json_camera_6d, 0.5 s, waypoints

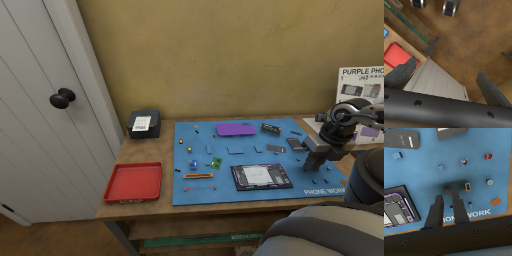R 388 123 530, 0 77 63, 100 -4 4, 17. L -272 106 142, 0 77 64, -82 37 -44, 110. Base. Head -35 39. Camera 477, 0 -77 -64
{"right": {"position": [0.388, 0.123, 0.530], "rotation": [-0.056, -0.634, 0.772, 0.998, -0.035, 0.044], "gripper": 0.017}, "left": {"position": [-0.272, 0.106, 0.142], "rotation": [0.574, 0.521, -0.632, -0.819, 0.365, -0.443], "gripper": 0.110}, "base": [0.000, 0.000, 0.000], "head": [-0.611, 0.689]}

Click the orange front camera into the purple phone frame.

{"right": {"position": [0.387, 0.134, 0.540], "rotation": [-0.073, -0.632, 0.771, 0.997, -0.046, 0.056], "gripper": 0.017}, "left": {"position": [-0.272, 0.106, 0.142], "rotation": [0.574, 0.521, -0.632, -0.819, 0.365, -0.443], "gripper": 0.110}, "base": [0.000, 0.000, 0.000], "head": [-0.609, 0.689]}
